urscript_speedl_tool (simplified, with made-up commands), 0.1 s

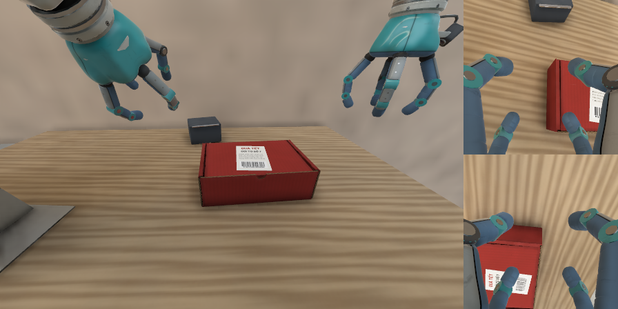R 266 67 319, 0 100 1, -55 1 -83, 71, tips 0 -42 123, 42 0 123, 0 42 123, -43 0 123. L -138 47 310, 6 67 74, 50 -66 55, 70, tips 0 42 123, 42 0 123, 0 -42 123, -42 0 123. Base. Head 0 28. Camera 1060, 0 47 88, 100 0 0

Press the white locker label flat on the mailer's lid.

halt
